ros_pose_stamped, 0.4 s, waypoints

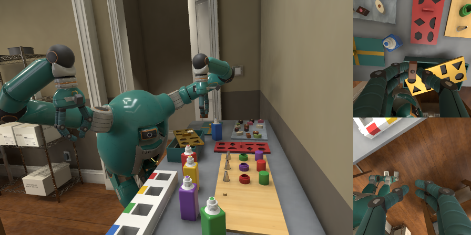R 332 -410 196, 0 0 -100, 11 -99 0, 12, tips 0 -15 145, 12 14 146, -12 14 147. L 385 137 153, 1 0 -100, 53 -85 0, 13, tips 0 16 145, 12 -14 147, -12 -14 147. Base. Camera 1017 -602 378, -72 65 -23, 68 73 -9
right_pose: {position: {x: 0.3317, y: -0.4102, z: 0.1960}, orientation: {x: 0.999, y: 0.053, z: 0.002, w: 0.002}}
right_gripper: {position: 0.0120}
right_thumb: {thumb_x: 0.0000, thumb_y: -0.0151, thumb_z: 0.1449}
right_index: {index_x: 0.0115, index_y: 0.0138, index_z: 0.1462}
right_middle: {middle_x: -0.0115, middle_y: 0.0142, middle_z: 0.1467}
left_pose: {position: {x: 0.3848, y: 0.1374, z: 0.1533}, orientation: {x: 0.961, y: 0.275, z: 0.004, w: 0.001}}
left_gripper: {position: 0.0132}
left_thumb: {thumb_x: 0.0000, thumb_y: 0.0165, thumb_z: 0.1449}
left_index: {index_x: 0.0115, index_y: -0.0137, index_z: 0.1467}
left_middle: {middle_x: -0.0115, middle_y: -0.0140, middle_z: 0.1466}
base: {forward: 0.0000, left: 0.0000, turn_left: 0.000}

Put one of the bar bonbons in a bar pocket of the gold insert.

right_pose: {position: {x: 0.3320, y: -0.4102, z: 0.1953}, orientation: {x: 0.999, y: 0.053, z: 0.004, w: 0.002}}
right_gripper: {position: 0.0116}
right_index: {index_x: 0.0115, index_y: 0.0139, index_z: 0.1461}
right_middle: {middle_x: -0.0115, middle_y: 0.0144, middle_z: 0.1468}
left_pose: {position: {x: 0.3384, y: 0.0439, z: 0.1433}, orientation: {x: 0.897, y: 0.443, z: -0.001, w: 0.002}}
left_gripper: {position: 0.0000}
left_thumb: {thumb_x: 0.0000, thumb_y: 0.0117, thumb_z: 0.1432}
left_index: {index_x: 0.0115, index_y: -0.0095, index_z: 0.1454}
left_middle: {middle_x: -0.0115, middle_y: -0.0097, middle_z: 0.1453}
base: {forward: 0.0000, left: 0.0004, turn_left: -0.001}
